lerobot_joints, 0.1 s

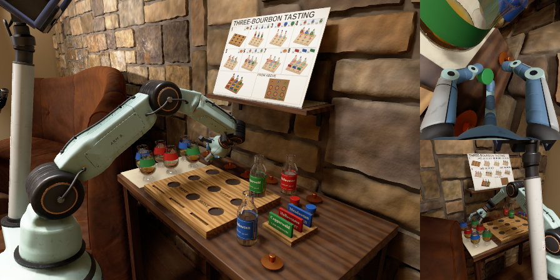R joints 1 40 72 61 64 -54, 622 185 42, 14 78 -61, 90 15 40, 36, tips 0 -23 147, 28 16 146, -20 13 147. Torso joints 157. Base. Camera -148 -772 486, 60 75 -29, 78 -63 -1
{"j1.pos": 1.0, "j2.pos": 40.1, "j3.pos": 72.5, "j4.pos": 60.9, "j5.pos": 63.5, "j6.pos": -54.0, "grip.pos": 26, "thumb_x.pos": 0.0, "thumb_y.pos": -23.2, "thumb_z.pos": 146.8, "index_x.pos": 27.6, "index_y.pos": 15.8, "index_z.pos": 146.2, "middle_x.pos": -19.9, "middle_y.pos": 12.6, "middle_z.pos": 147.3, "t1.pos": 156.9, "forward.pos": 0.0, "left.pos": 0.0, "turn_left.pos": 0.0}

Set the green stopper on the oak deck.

{"j1.pos": 3.4, "j2.pos": 35.9, "j3.pos": 78.3, "j4.pos": 63.4, "j5.pos": 63.9, "j6.pos": -56.8, "grip.pos": 15, "thumb_x.pos": 0.0, "thumb_y.pos": -15.4, "thumb_z.pos": 143.7, "index_x.pos": 28.0, "index_y.pos": 15.9, "index_z.pos": 146.3, "middle_x.pos": -12.4, "middle_y.pos": 2.5, "middle_z.pos": 143.2, "t1.pos": 157.0, "forward.pos": 0.0, "left.pos": 0.0, "turn_left.pos": 0.0}
